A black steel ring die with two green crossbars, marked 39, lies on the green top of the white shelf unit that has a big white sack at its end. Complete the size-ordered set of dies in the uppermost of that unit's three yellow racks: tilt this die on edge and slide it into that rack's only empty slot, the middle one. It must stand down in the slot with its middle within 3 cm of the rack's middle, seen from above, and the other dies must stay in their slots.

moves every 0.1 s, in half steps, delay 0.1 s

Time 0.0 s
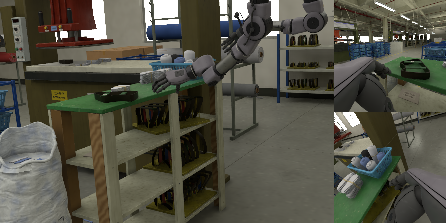C512 R577532809419558504525529592096t515488623i526605624m505606625r484606622l460602603e670505729 L497570718457575550590531531096t515512623i526395624m505394625r484394622l460398603e587506648

hold
B502503506
B506512520
B510523539
B514531553
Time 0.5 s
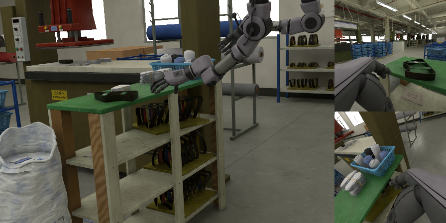C512 R565532804419558500520529594096t515488623i526605624m505606625r484606622l460602603e662505728 L490570708454575548588531536096t515512623i526395624m505394625r484394622l460398603e584506644

B515534559
B514531555
B511524542
B506513524
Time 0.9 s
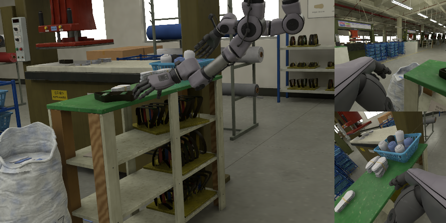C512 R533533785419558487506529596096t515488623i526605624m505606625r484606622l460602603e641505726 L474570679447575540582531549096t515512623i526395624m505394625r484394622l460398603e577506630

B504507514
B508509520
B515518537
B520527553
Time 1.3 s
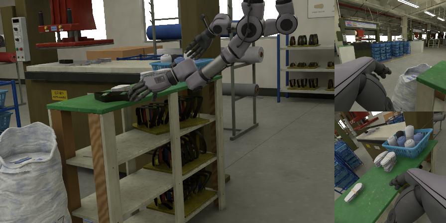C512 R516532775421558480497529596096t515488623i526605624m505606625r484606622l460602603e632505725 L467570663444575536577531556096t515512623i526395624m505394625r484394622l460398603e574506625

B523530560
B522528556
B517521543
B509512524
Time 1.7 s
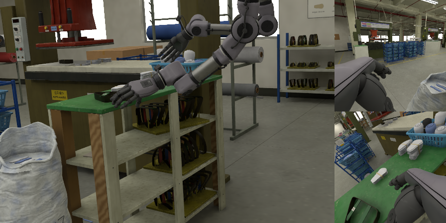C512 R490532754424558470484529594096t515488623i526605624m505606625r484606622l460602603e609505720 L456570637439574528569531566096t515512623i526395624m505394625r484394622l460398603e568506612

B505506514
B509507519
B518514537
B525521553
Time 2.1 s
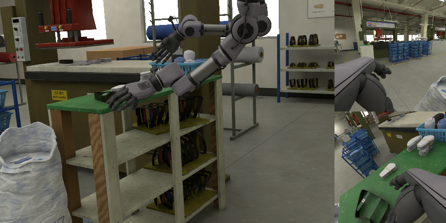C512 R476532741427558463476529593096t515488623i526605624m505606625r484606622l460602603e600505718 L452570621437575522563531572096t515512623i526395624m505394625r484394622l460398603e566506607

B529524560
B527522555
B521517544
B512511526
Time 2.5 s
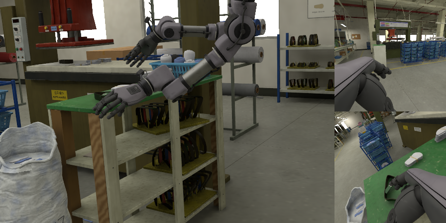C512 R452532715433558453463529588096t515488623i526605624m505606625r484606622l460602603e577505710 L446570593435575513552531580096t515512623i526395624m505394625r484394622l460398603e561506596

hold
hold
hold
hold
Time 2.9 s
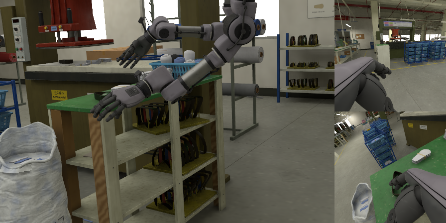C512 R452532715434558453462529588096t515488623i526605624m505606625r484606622l460602603e575505709 L446570593435575513551531580096t515512623i526395624m505394625r484394622l460398603e560506595

hold
hold
R504502504511498500500 L521518492494504495500
R509506508524494500500 L543536483491510489500
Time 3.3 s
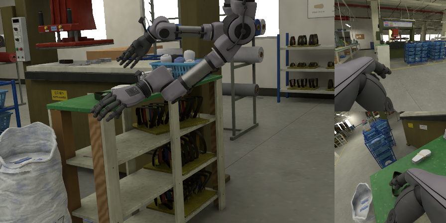C512 R452532715434559454462526589096t515488623i526605624m505606625r484606622l460602603e575505709 L447571592436576512552532579096t515512623i526395624m505394625r484394622l460398603e561506594

R517510511532492497500 L563552476488512484500
R519510512535492497500 L567556475487510482500
R515508514538492497500 L568560476488508481500
R518510513539492496500 L571564473492508479500
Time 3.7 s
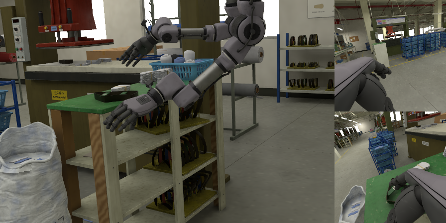C512 R455535718438571467457504590096t515488623i526605624m505606625r484606622l460602603e578505706 L461583587447584509562531572096t515512623i526395624m505394625r484394622l460398603e569507590

R519510512538492494500 L570564472496504480500
R518510513538492494500 L571566470499502480500
R518510513538490494500 L567560472501498482500
R519510515538490494500 L562556470502496486500
